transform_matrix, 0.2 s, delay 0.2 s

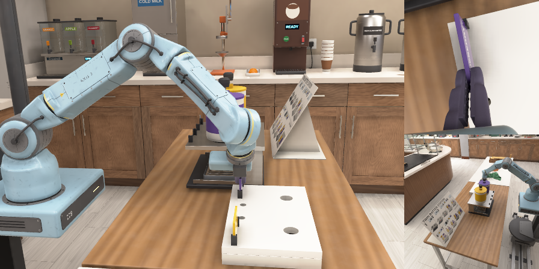R 648 8 92, 0 50 -87, 100 0 0, 4. Base. Camera 693 -954 477, -14 95 -26, 99 14 -3
matrix: 0.006 1.000 -0.002 0.648 0.865 -0.004 0.502 0.008 0.502 -0.004 -0.865 0.092; gripper: 0.004
base: 0.000 0.000 0.000

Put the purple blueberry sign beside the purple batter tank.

matrix: 0.006 1.000 0.002 0.616 0.866 -0.007 0.501 0.025 0.501 -0.001 -0.866 0.149; gripper: 0.000
